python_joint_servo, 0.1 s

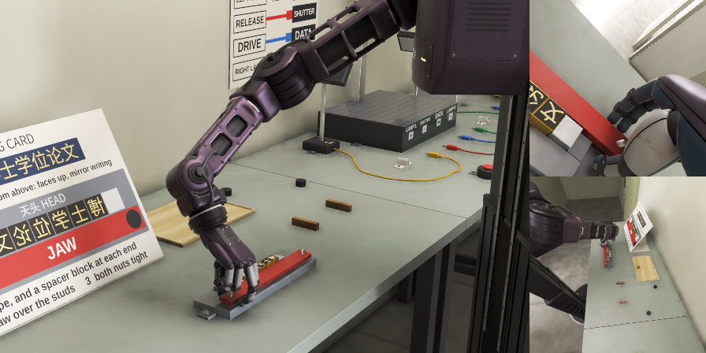R joints 58 -2 -101 41 -67 64 69, 424 82 829, 7 2 -100, -78 62 -5, 32, tips 13 17 105, 20 62 105, 5 62 106, -8 34 55, -18 33 50. Torso joints 802. Base. Camera 489 1350 1448, -8 -95 -31, -100 8 3
arm.servo_j([1.018, -0.027, -1.758, 0.720, -1.169, 1.125, 1.200])
arm.gripper.move(0.032)
arm.move_thumb(0.013, 0.017, 0.105)
arm.move_index(0.020, 0.062, 0.105)
arm.move_middle(0.005, 0.062, 0.106)
arm.move_ring(-0.008, 0.034, 0.055)
arm.move_little(-0.018, 0.033, 0.050)
torso.move(0.802)
base.move(0.000, 0.000, 0.000)

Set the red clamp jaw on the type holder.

arm.servo_j([1.036, 0.064, -1.786, 0.930, -1.236, 0.982, 1.280])
arm.move_thumb(0.013, 0.016, 0.104)
